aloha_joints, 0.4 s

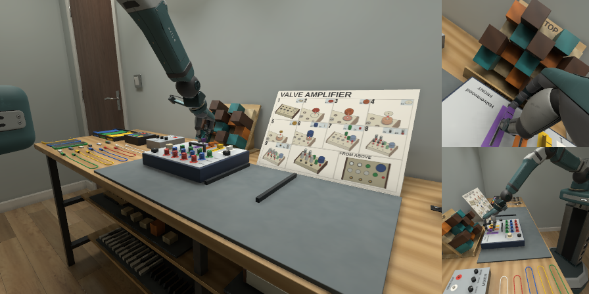R joints 12 59 80 1 17, 751 -126 89, 12 16 -98, 90 -44 4, 11, tips 15 26 125, 15 61 126, 6 43 67. Torso joints 700. Base. Camera -104 -406 266, 94 23 -23, 24 -97 -1
[0.216, 1.023, 1.396, 0.017, 0.302, 0.11, 0.015, 0.026, 0.125, 0.015, 0.061, 0.126, 0.006, 0.043, 0.067, 0.700, 0.000, 0.000, 0.000]

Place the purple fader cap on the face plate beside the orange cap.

[0.215, 1.041, 1.389, 0.006, 0.303, 0.00, 0.015, 0.033, 0.124, 0.016, 0.055, 0.124, 0.006, 0.044, 0.067, 0.700, 0.000, 0.000, 0.000]
